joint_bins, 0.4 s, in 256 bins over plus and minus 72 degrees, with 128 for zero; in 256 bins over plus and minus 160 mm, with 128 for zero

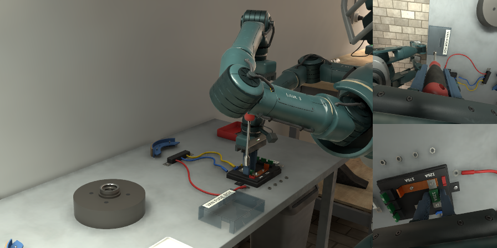R joints 92 6 -106 92 -89 75 -95, 402 43 36, 0 0 -100, -1 100 0, 22. L joints 129 64 -89 126 -54 108 151, 291 244 311, 0 0 -100, 99 -12 0, 34. Torso joints 345. Base. Camera -339 1278 652, 60 -74 -31, -77 -64 2

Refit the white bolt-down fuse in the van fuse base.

129 128 129 128 129 129 128 65 128 128 128 128 128 128 128 0 128 128 128 128
